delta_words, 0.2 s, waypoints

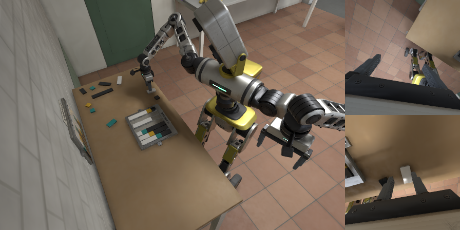R -208 918 1056, 0 100 -1, -42 1 91, 46. L 302 598 342, 0 100 0, -72 0 69, 110. Base. Camera 975, -4 75 66, 100 5 0

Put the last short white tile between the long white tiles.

R down 4 away 15 tipaway 0 L right 0
